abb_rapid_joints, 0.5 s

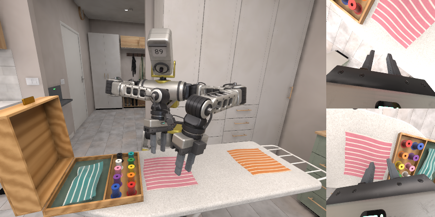R joints 98 -9 -94 66 88 -82 21, 479 127 1002, 21 6 -98, 80 -59 14, 35. L joints 99 40 -99 71 102 -82 -97, 562 243 1001, 7 -14 -99, -80 58 -14, 35. Torso joints 420. Base. Camera 973 299 1310, -92 -29 -26, -31 95 2
T_ROB_R: MoveAbsJ [97.8,-8.9,-94.4,65.8,88.5,-81.8,20.8], vmax, fine, tool0;
T_ROB_R: g_MoveTo 34.7;
T_ROB_L: MoveAbsJ [98.9,40.2,-99.0,70.9,102.4,-81.6,-96.6], vmax, fine, tool0;
T_ROB_L: g_MoveTo 34.8;
Set_torso [420.3];
Set_base [0.0,0.0,0.0];

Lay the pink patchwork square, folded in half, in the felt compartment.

T_ROB_R: MoveAbsJ [97.0,-6.9,-94.4,73.5,87.5,-81.5,33.1], vmax, fine, tool0;
T_ROB_L: MoveAbsJ [98.3,40.0,-99.2,74.4,101.8,-82.8,-99.2], vmax, fine, tool0;
